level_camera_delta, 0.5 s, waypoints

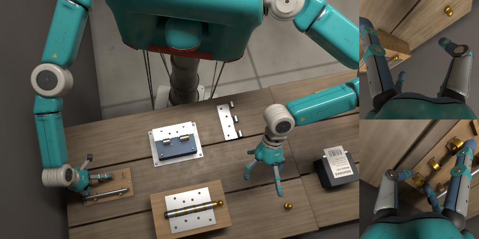R -353 1055 109, 11 99 2, 21 0 -98, 36, tips 0 -25 123, 91 0 113, 0 25 123, -94 0 111. L 266 888 116, -3 81 -59, 96 19 21, 99, tips 0 56 123, 94 0 110, 0 -56 123, -94 0 110. Base. Camera 1943, 0 95 32, 100 0 0

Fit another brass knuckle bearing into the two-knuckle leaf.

R500500500500500500488t500509500i506500495m500492500r498500497 L500500500500500500499t500500500i503500497m500500500r497500497 B500500500
